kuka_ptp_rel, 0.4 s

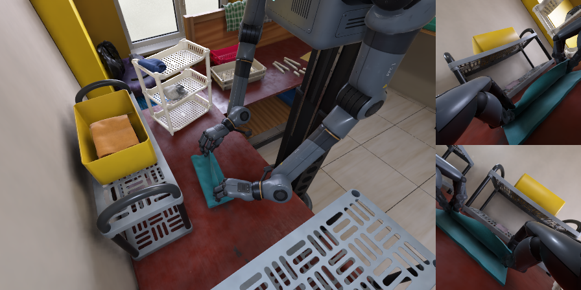R joints -1 22 -63 57 -113 -45 152, 377 -36 36, 56 20 -80, 78 20 60, 0, tips 16 38 124, 24 51 125, 6 50 125, -13 48 121. L joints -21 -2 -2 59 -45 42 33, 387 162 35, 52 -32 -79, -76 25 -60, 0, tips 14 -37 124, 24 -52 125, 6 -54 126, -13 -48 121. Torso joints 871. Base. Camera 500 534 743, -19 -63 -75, -94 33 -3

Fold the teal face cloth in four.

R: PTP_REL {A1 0.93, A2 -1.20, A3 -0.57, A4 -3.01, A5 -0.89, A6 -1.05, A7 1.97}
L: PTP_REL {A1 0.53, A2 1.19, A3 -2.06, A4 -1.13, A5 3.82, A6 -0.31, A7 -2.15}
